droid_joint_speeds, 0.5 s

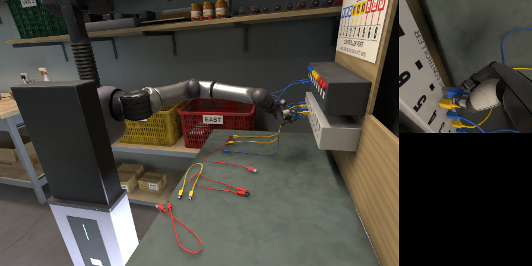R joints 91 24 -85 81 133 -55 121, 343 -742 180, 49 -87 -5, 5 8 -100, 3, tips 12 27 105, 14 49 107, 6 37 61, -9 34 54. Torso joints 738. Base. Camera -651 -598 521, 89 26 -39, 25 -97 -7

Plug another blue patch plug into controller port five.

[0.05, 0.12, -0.02, -0.15, -0.14, -0.04, 0.12, 1.00, 0.000, 0.000, 0.000, 0.000, 0.000, 0.000, 0.000, 0.000, 0.000, 0.000, 0.000, 0.000, 0.000, 0.000, 0.000, 0.000]
